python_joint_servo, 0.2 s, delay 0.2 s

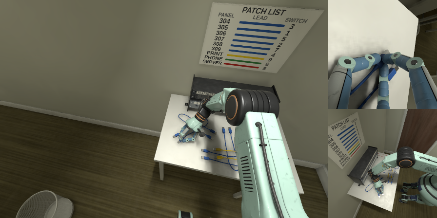R joints -8 62 75 -147 -72 88, 427 201 16, -53 46 -71, 30 89 35, 9, tips 0 -12 144, 8 4 143, -12 10 146. Torso joints 266. Base. Camera 46 225 758, 61 13 -78, 21 -98 0
arm.servo_j([-0.142, 1.073, 1.303, -2.571, -1.249, 1.542])
arm.gripper.move(0.009)
arm.move_thumb(0.000, -0.012, 0.144)
arm.move_index(0.008, 0.004, 0.143)
arm.move_middle(-0.012, 0.010, 0.146)
torso.move(0.266)
base.move(0.000, 0.000, 0.000)

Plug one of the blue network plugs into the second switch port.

arm.servo_j([-0.115, 0.996, 1.371, -2.510, -1.234, 1.576])
arm.gripper.move(0.000)
arm.move_thumb(0.000, -0.001, 0.139)
arm.move_index(-0.002, -0.001, 0.137)
arm.move_middle(0.004, -0.003, 0.136)
